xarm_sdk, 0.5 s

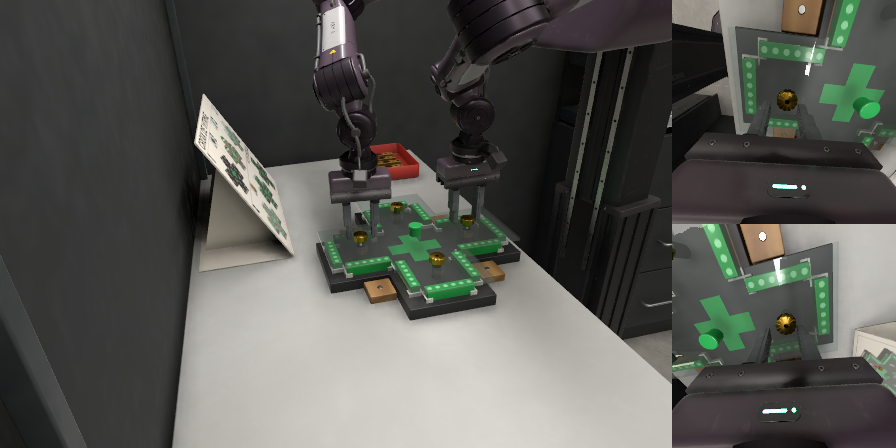R 406 -110 69, -1 0 -100, 95 -32 -1, 37. L 193 -70 69, -1 0 -100, 98 -17 -1, 37. Base. Camera 747 624 511, -32 -82 -46, -92 39 -6
right.set_servo_cartesian([405.5, -110.1, 69.2, -179.7, 0.1, 71.1])
right.set_gripper_position(289)
left.set_servo_cartesian([193.5, -69.9, 69.0, -179.5, 0.1, 80.0])
left.set_gripper_position(290)
base.move(0.0, 0.0, 0.0)

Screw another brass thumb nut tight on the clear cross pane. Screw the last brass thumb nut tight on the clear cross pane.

right.set_servo_cartesian([377.3, -108.3, 68.4, -179.8, 0.4, 86.0])
left.set_servo_cartesian([164.5, -71.4, 68.5, -179.8, -0.1, 95.3])
base.move(0.0, -0.2, 0.0)
